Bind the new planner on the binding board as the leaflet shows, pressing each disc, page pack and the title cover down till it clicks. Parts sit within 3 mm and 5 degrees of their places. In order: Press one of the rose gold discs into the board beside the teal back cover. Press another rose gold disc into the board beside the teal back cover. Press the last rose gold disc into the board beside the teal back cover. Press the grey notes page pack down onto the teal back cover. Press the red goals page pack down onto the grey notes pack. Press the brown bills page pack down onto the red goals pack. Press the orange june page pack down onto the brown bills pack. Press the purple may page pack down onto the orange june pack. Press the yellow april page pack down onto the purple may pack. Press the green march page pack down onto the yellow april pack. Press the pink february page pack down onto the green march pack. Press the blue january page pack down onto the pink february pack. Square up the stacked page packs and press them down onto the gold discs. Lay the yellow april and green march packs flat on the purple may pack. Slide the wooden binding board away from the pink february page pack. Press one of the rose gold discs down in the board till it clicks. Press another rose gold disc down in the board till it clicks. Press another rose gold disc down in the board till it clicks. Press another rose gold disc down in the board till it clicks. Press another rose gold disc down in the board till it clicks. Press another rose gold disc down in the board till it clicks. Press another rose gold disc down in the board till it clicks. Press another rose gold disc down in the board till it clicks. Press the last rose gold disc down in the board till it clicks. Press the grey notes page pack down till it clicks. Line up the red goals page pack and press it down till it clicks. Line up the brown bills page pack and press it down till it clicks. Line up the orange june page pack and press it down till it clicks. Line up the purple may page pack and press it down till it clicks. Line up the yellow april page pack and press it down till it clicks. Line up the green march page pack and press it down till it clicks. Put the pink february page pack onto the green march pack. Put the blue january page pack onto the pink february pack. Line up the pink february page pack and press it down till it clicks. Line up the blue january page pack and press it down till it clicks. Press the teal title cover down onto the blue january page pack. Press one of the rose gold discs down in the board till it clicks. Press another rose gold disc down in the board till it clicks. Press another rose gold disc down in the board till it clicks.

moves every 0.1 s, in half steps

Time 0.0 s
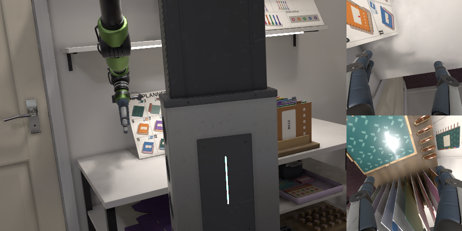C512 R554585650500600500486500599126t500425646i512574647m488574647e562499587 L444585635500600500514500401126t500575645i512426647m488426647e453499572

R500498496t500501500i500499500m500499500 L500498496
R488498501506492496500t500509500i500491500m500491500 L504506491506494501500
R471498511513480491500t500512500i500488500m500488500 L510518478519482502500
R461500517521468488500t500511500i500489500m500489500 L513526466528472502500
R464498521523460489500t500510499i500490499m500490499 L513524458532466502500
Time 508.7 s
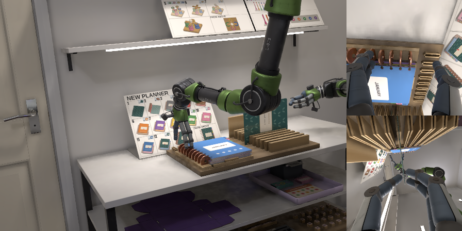C512 R633585680414521453548498412007t500487645i512512646m488511646e685553606 L502606632500600500462500593126t500572646i512429647m488429647e568553553

L500534500
L504532502
L505526503
L508514502
L508506502
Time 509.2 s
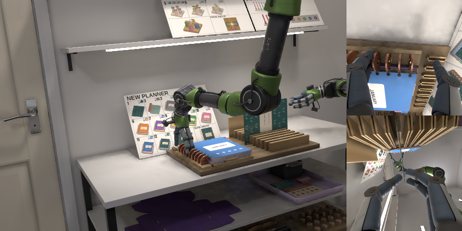C512 R633585680414521453548498412007t500487645i512512646m488511646e685553606 L502612633500600500462500592126t500572646i512429647m488429647e568553553

L508500502
L508500502
hold
hold
hold
L499498497
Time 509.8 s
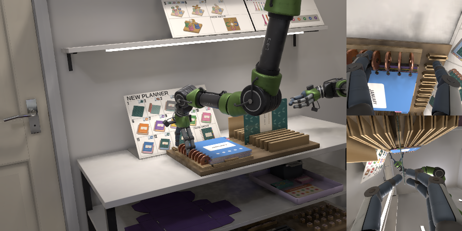C512 R632585679414521453548498412007t500487645i512512646m488511646e685553606 L503612633500600500462500593126t500572646i512428647m488428646e569553553

L495496496
L494488495
L495480496
L497482497t500500499
hold
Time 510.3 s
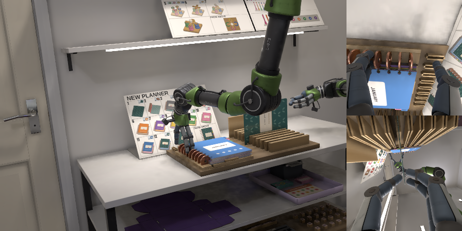C512 R633585680414521453548498412007t500487645i512512646m488511646e685553606 L502610633500600500462500592126t500572646i512428647m488429647e568553553

hold
hold
L504498500
L510498502
L514496504
L514498504
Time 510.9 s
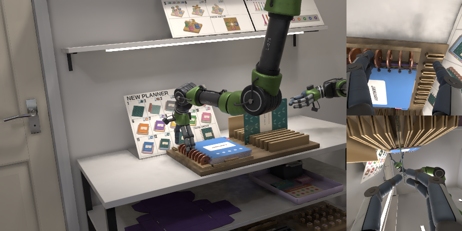C512 R633585680414521453548498412007t500487645i512512646m488511646e685553606 L503610633500600500462500592126t500572645i512428647m488429647e569553553

L512498503
L510498502
L508498502
L508498502
L506500501
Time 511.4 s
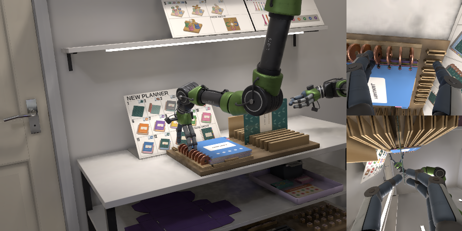C512 R633585680414521453548498412007t500487645i512512646m488511646e685553606 L505609634500600500462500592126t500572645i512428647m488429647e570553553

L506500501
hold
hold
hold
L496498498
L491498496
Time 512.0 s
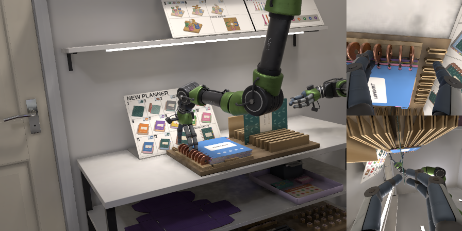C512 R633585679414521453548498412007t500487645i512512646m488511646e685553606 L506610634500600500462500592126t500572645i512428647m488429647e570553553

L488500492
L488502492
L495502496
L501500498
L506500501
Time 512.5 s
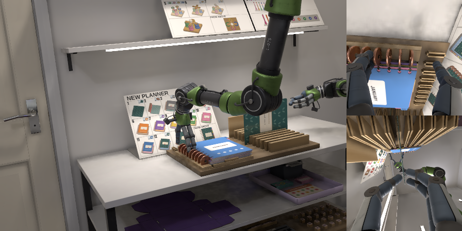C512 R633585680414521453548498412007t500487645i512512646m488511646e685553606 L504610633500600500462500592126t500572645i512428647m488429647e569553553

L508498502
L508498502
L508498502
hold
L506500501
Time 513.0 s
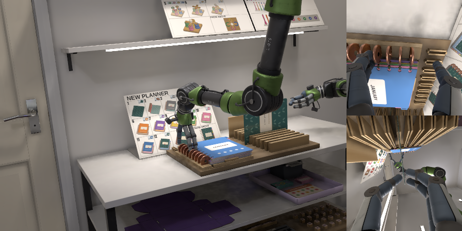C512 R633585679414521453548498412007t500487645i512512646m488511646e685553606 L505610634500600500462500592126t500572645i512428647m488429647e570553553

hold
hold
hold
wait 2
L499494497
L495490496
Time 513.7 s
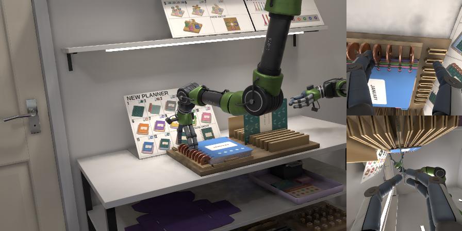C512 R633585680414521453548498412007t500487645i512512646m488511646e685553606 L506610634500600500462500592126t500572645i512428647m488429647e570553553

L494484495
L492480494
L494474495
L497472497
L517476497496506505500
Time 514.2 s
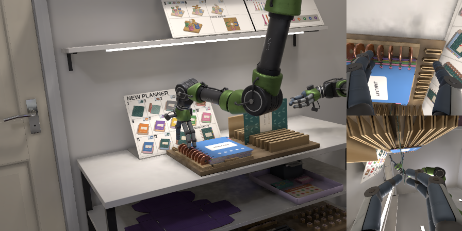C512 R633585680414521453548498412007t500487645i512512646m488511646e685553606 L505605634500600500462500592126t500572645i512428647m488429647e569553553

L538484493491510511500
L564490490483516518500
L580490488478520523500
L589490488475524526500
L592488487472524527500
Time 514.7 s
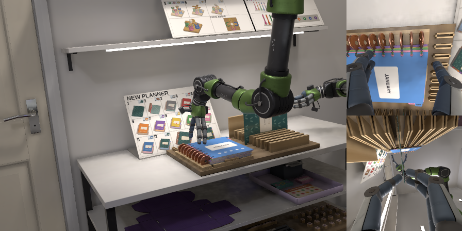C512 R633585679414521453548499412007t500487645i512512646m488511646e685553606 L519603631484598487474508596126t500572645i512428647m488429647e576555549

L592490487472524527500
L592490487472524527500
L592492487475524526500
L590490486475524526500
L591492485475524526500
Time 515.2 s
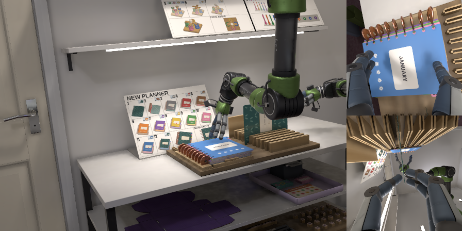C512 R633585680414521453548498412007t500487645i512512646m488511646e685553606 L538601628461588474488523596126t500572645i512428647m488429647e583556543

L591490485474522528500
L591490485474522528500
L590494486473522525500
L586504491477520522500
L578516498482516516500
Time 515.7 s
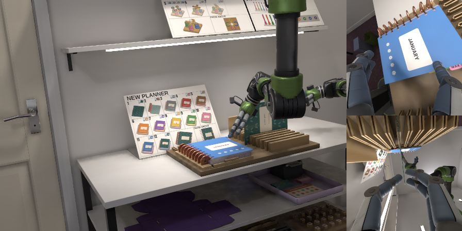C512 R633585680414521453548498412007t500487645i512512646m488511646e685553606 L556599626440573467497540592126t500572645i512428647m488429647e585556542

L553528500489510510500
L529536500
L507536499
L501530498
L496518498
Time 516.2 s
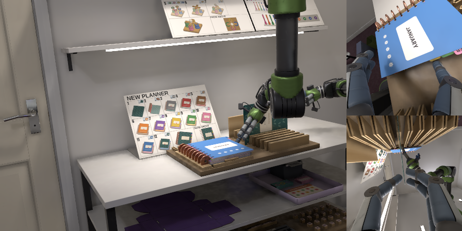C512 R633585680414521453548498412007t500487645i512512646m488511646e685553606 L561606626437570466499543590126t500572645i512428647m488429647e586556544

L497508497
L497502497
hold
hold
L495500496
L494500493
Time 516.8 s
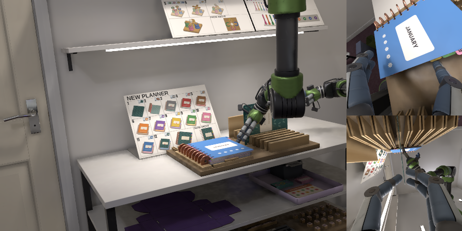C512 R633585680414521453548498412007t500487645i512512646m488511646e685553606 L561607626437570466499543590126t500572645i512428647m488429647e586556543

L493500492
L492498494
L492498494
L494498495t500500501
L494500495
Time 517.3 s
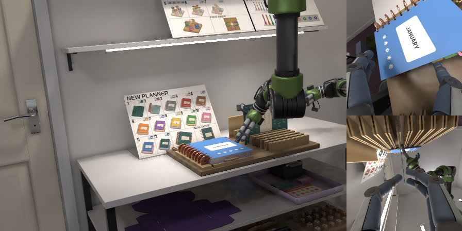C512 R633585680414521453548498412007t500487645i512512646m488511646e685553606 L559607625437570466499543590126t500574645i512428647m488429647e586556542

hold
L495500496
Lt500498501
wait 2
L498498495
L496498494t500498500
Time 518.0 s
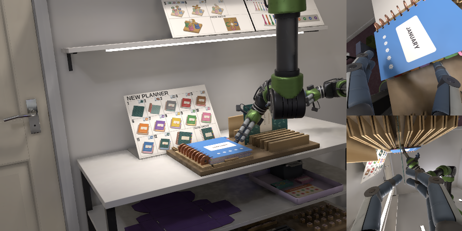C512 R633585680414521453548498412007t500487645i512512646m488511646e685553606 L559607625437570466499543590126t500573646i512428647m488429647e586556542

hold
L495500496t500498500
hold
Lt500498501
L497498497
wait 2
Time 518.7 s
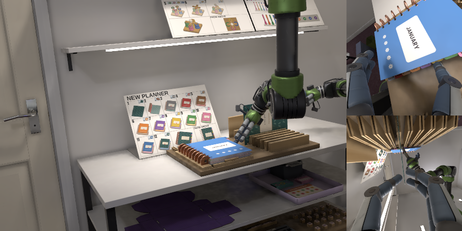C512 R633585680414521453548498412007t500487645i512512646m488511646e685553606 L558607624437570466499543590126t500573645i512428647m488429647e586556541

hold
L497496497
L497494497t500497501
hold
L499494497
L499494497t500498501
hold
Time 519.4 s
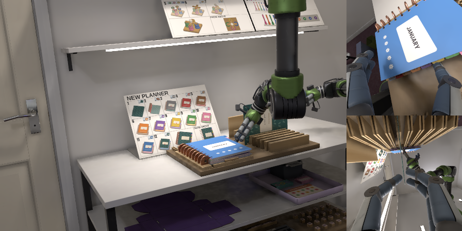C512 R633585680414521453548498412007t500487645i512512646m488511646e685553606 L558606624437570466499543590126t500572646i512428647m488429647e586556541

hold
hold
hold
hold
hold
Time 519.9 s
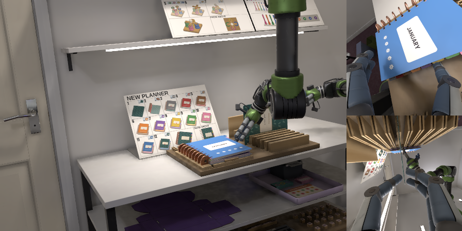C512 R633585680414521453548498412007t500487645i512512646m488511646e685553606 L558606624437570466499543590126t500572646i512428647m488429647e586556541

hold
Lt500499500
hold
hold
hold
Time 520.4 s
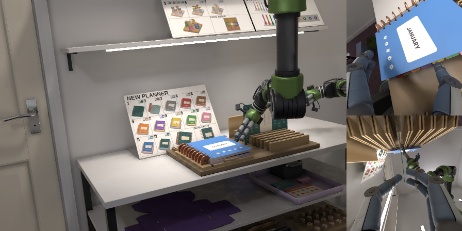C512 R633585680414521453548498412007t500487645i512512646m488511646e685553606 L558606624437570466499543590126t500573645i512428647m488429647e586556541

Lt500498501
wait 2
L499496497
Lt500497501
L499494497
L499494497
L499494497
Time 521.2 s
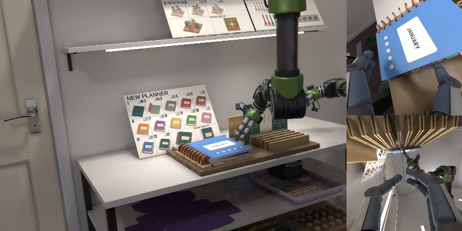C512 R633585680414521453548498412007t500487645i512512646m488511646e685553606 L558605624437570466499543590126t500572646i512428647m488429647e586556541

L499494497
hold
hold
L499500497t500499500
L499502497
L499504497
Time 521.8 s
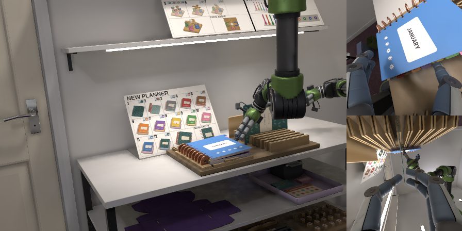C512 R633585680414521453548498412007t500487645i512512646m488511646e685553606 L558605624437570466499543590126t500572645i512428647m488429647e586556541

L498504499
L498504499
L499504497
L499504497t500499501
L499504497
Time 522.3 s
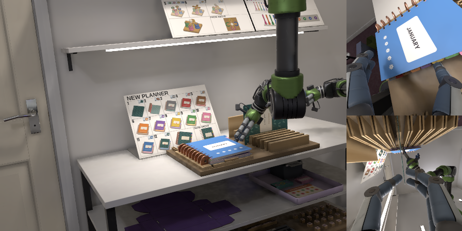C512 R633585680414521453548498412007t500487645i512512646m488511646e685553606 L558606624437570466499543590126t500573645i512428647m488429647e586556541

L499504497
hold
L501502498
L503500499
L506500501t500497501
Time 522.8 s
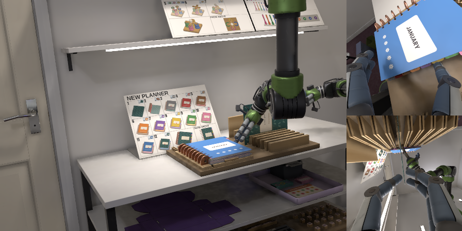C512 R633585680414521453548498412007t500487645i512512646m488511646e685553606 L558607624437570466499543590126t500573646i512428647m488429647e586556541

L508500502
hold
L504500500t500499500
Lt500501499
Lt500502499
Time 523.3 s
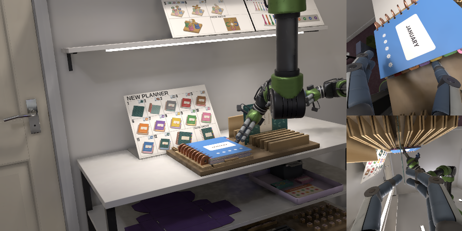C512 R633585680414521453548498412007t500487645i512512646m488511646e685553606 L559607625437570466499543590125t500571646i512428647m488429647e586556542

hold
L501496498
L504488500
L506476501503500499500
L498462499505498494500
L486452498509494489500
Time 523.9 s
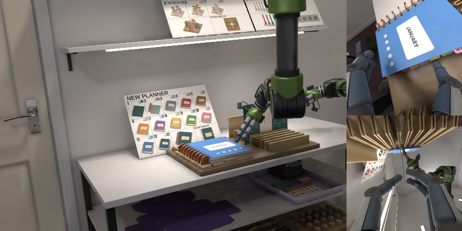C512 R633585680414521453548498412007t500487645i512512646m488511646e685553606 L560604625438571467499542591126t500572645i512428647m488429647e586556542

L469464497518486480500
L458484496523482473500
L450502494528480469500
L448508494528480467500
L448508494528480467500
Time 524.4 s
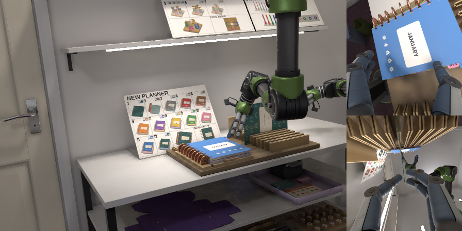C512 R633585680414521453548498412007t500487645i512512646m488511646e685553606 L552601625457586473495527596126t500572645i512428647m488429647e585556537

L448508494528480467500
L449510492528480467500
L449510492528478467500
L448510494528478467500
L448510494528480467500
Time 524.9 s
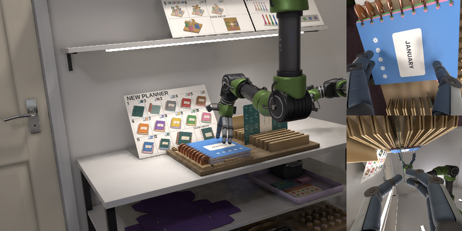C512 R633585680414521453548498412007t500487645i512512646m488511646e685553606 L542603624484598487484510598126t500572645i512428647m488429647e586556534

L454510494527482470500
L463510494522486477500
L478514494513492486500
L491522496
L499524497
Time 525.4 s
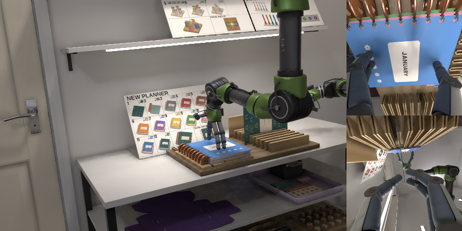C512 R633585680414521453548498412007t500487645i512512646m488511646e685553606 L535606624500600501476500597126t500572645i512428647m488429647e586556534

L501524498
L501524498
L501524498
L500530496
L500536496t500501500i500502501
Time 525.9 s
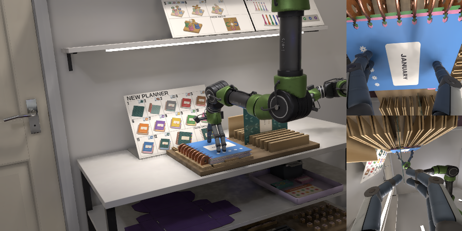C512 R633585679414521453548499412007t500487645i512512646m488511646e685553606 L535609625500600500476500597126t500572646i512426646m488427646e586556535

L501536494i500503501
Li500504502m500504502
L502524492i500505502
L502512492t500502499i500506502m500505502
L501502494t500502499i500506502m500505502
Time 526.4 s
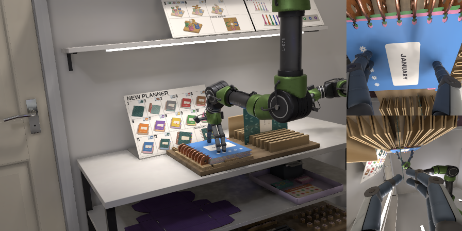C512 R633585679414521453548499412007t500487645i512512646m488511646e685553606 L535609624500600500476500597126t500572646i512427646m488427646e586556535

L500494496t500502500m500505502
L502486496i500505502
L502482496
L502484496t500499500i500501500m500501500
Li500498499m500498499
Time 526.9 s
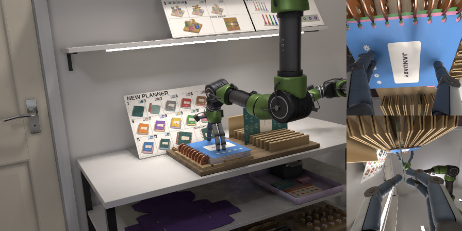C512 R633585680414521453548498412007t500487645i512512646m488511646e685553606 L535607624500600500476500597125t500574645i512432648m488431648e586556534

Li500497499
hold
hold
L500492500m500499500
L503484499498506499500
L506480501495518502500
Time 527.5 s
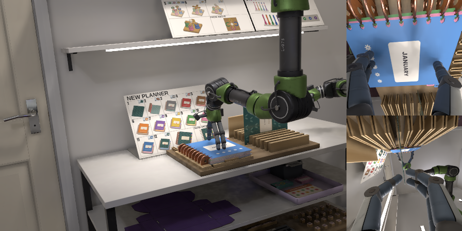C512 R633585680414521453548498412007t500487645i512512646m488511646e685553606 L535606624500600500476500597126t500573645i512429647m488429647e586556534

L513484501490530502500
L516488503486540502500
L516490503484544501500
L517492501484544501500
L517492501486544502500
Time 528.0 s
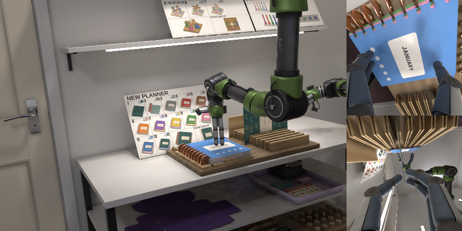C512 R633585680414521453548498412007t500487645i512512646m488511646e685553606 L538603624497600491503509600126t500573645i512429647m488429647e583556538

L517492501485544504500
L517492501485546504500
L517492501483546503500
L517492501484544501500
L519492502484544501500
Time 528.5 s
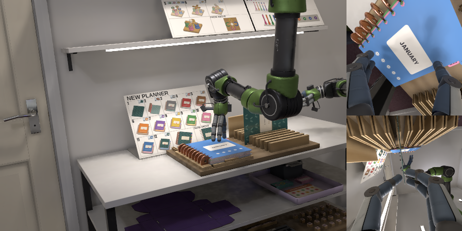C512 R633585680414521453548498412007t500487645i512512646m488511646e685553606 L541602625490598481535521591126t500573645i512429647m488429647e581555543

L519490502486544502500
L517490501486544502500
L519492502484544501500
L522500504486540502500
L528510506488534501500
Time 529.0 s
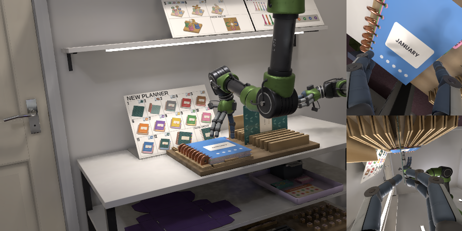C512 R633585680414521453548498412007t500487645i512512646m488511646e685553606 L545600626481595475562531572126t500573645i512429647m488429647e580555548

L523520506493522501500
L516524503
L506520501
L499510497
L497502497500500500500
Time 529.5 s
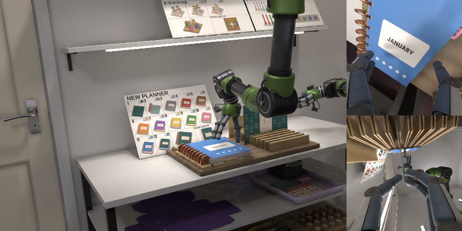C512 R633585680414521453548498412007t500487645i512512646m488511646e685553606 L548604627478594474568534565126t500573645i512429647m488429647e580555549

hold
hold
hold
L495500496
L492500494
L490500493
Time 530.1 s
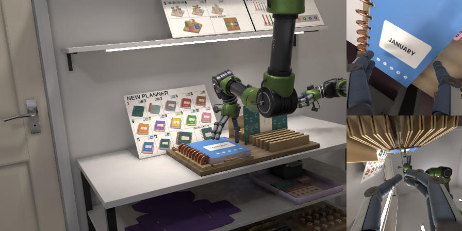C512 R633585680414521453548498412007t500487645i512512646m488511646e685553606 L547604626478594474568534565126t500573645i512429647m488429647e580555549

L490498493
L492498494
L494498495
L494500495
Lt500499500
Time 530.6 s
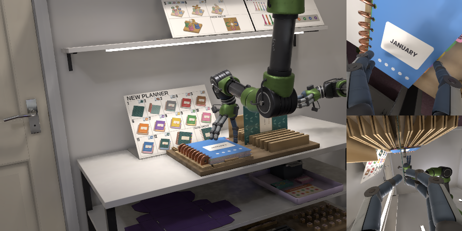C512 R633585680414521453548498412007t500487645i512512646m488511646e685553606 L546604625478594474568534565126t500573645i512429647m488429647e580555549

L495500496
hold
L499498497
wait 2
L501500498
L502502496
hold
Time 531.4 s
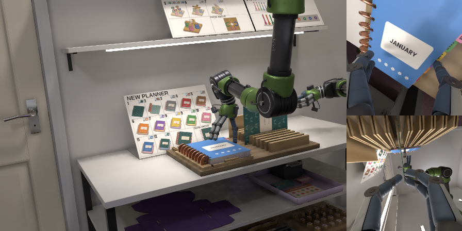C512 R633585680414521453548498412007t500487645i512512646m488511646e685553606 L545604625478594474568534565126t500572645i512429647m488429647e580555549

L500502496
L497500497
L495500496
L494500495
hold
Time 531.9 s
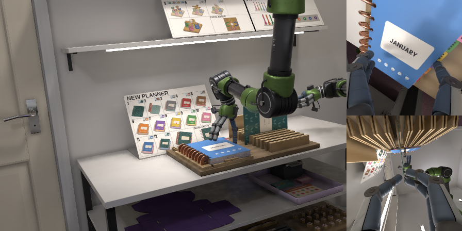C512 R633585680414521453548498412007t500487645i512512646m488511646e685553606 L545605625478594474568534565126t500573645i512429647m488429647e580555549

hold
L496498498t500499501
Lt500498502
hold
L499500497
Lt500496501
